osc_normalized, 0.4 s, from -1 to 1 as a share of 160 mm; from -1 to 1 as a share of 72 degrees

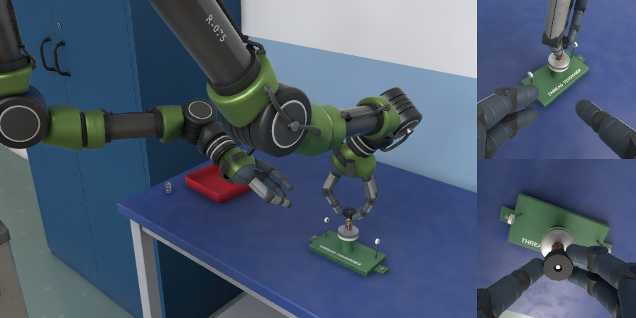R 589 -153 113, 0 1 -100, 52 -85 -1, 18, tips 0 -18 145, 12 17 146, -12 16 146. L 489 -60 151, 59 -52 -62, -66 -75 0, 34, tips 0 26 146, 12 -25 146, -12 -25 146. Base. Camera -198 -751 708, 57 69 -44, 76 -65 -3

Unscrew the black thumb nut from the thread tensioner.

[-0.004, 0.004, -0.016, 0.000, 0.001, -0.098, 0.58, 0.000, -0.061, 0.012, 0.000, 0.063, 0.010, 0.000, 0.058, 0.011, 0.000, 0.000, 0.000, 0.000, 0.000, 0.000, 0.46, 0.000, 0.000, 0.000, 0.000, 0.000, 0.000, 0.000, 0.000, 0.000, 0.000, 0.000, 0.000]
